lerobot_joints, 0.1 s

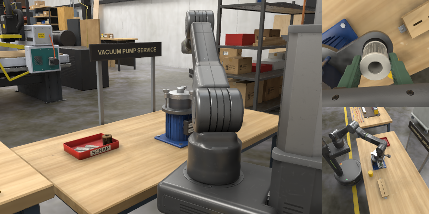R joints 58 65 32 0 82 -17, 384 -650 217, 0 0 -100, -66 -75 0, 43. Torso joints 474. Base. Camera -197 708 514, 50 -83 -25, -86 -51 0
{"j1.pos": 58.3, "j2.pos": 65.3, "j3.pos": 32.3, "j4.pos": -0.1, "j5.pos": 82.1, "j6.pos": -17.1, "grip.pos": 39, "t1.pos": 473.7, "forward.pos": 0.0, "left.pos": 0.0, "turn_left.pos": 0.0}

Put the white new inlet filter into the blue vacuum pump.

{"j1.pos": 58.3, "j2.pos": 65.5, "j3.pos": 32.6, "j4.pos": -0.1, "j5.pos": 81.6, "j6.pos": -17.1, "grip.pos": 36, "t1.pos": 473.7, "forward.pos": -0.1, "left.pos": -0.1, "turn_left.pos": 0.0}
